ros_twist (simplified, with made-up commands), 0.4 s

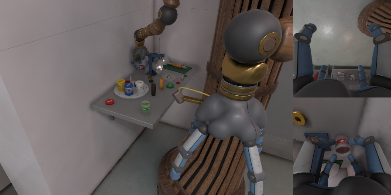R 178 -758 63, -13 -24 -96, 1 -97 24, 64, tips 0 -42 179, 42 0 178, 0 42 178, -42 1 179. L 397 515 362, 0 0 -100, 0 -100 0, 195, tips 0 110 179, 110 0 179, 0 -110 179, -110 0 179. Base. Camera 657 767 733, -27 -80 -53, -95 33 -1

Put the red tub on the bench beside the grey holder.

right_twist: {linear: {x: 0.001, y: 0.001, z: -0.007}, angular: {x: 0.00, y: 0.00, z: 0.00}}
right_gripper: {position: 0.064}
right_thumb: {thumb_x: 0.000, thumb_y: 0.000, thumb_z: 0.000}
right_index: {index_x: 0.000, index_y: 0.000, index_z: 0.000}
right_middle: {middle_x: 0.000, middle_y: 0.000, middle_z: 0.000}
right_ring: {ring_x: -0.002, ring_y: -0.005, ring_z: 0.000}
left_twist: {linear: {x: 0.000, y: -0.001, z: 0.000}, angular: {x: 0.00, y: 0.00, z: 0.00}}
left_gripper: {position: 0.195}
left_thumb: {thumb_x: 0.000, thumb_y: 0.000, thumb_z: 0.000}
left_index: {index_x: 0.000, index_y: 0.000, index_z: 0.000}
left_middle: {middle_x: 0.000, middle_y: 0.000, middle_z: 0.000}
left_ring: {ring_x: 0.000, ring_y: 0.000, ring_z: 0.000}
cmd_vel: {linear: {x: 0.000, y: 0.000}, angular: {z: 0.000}}
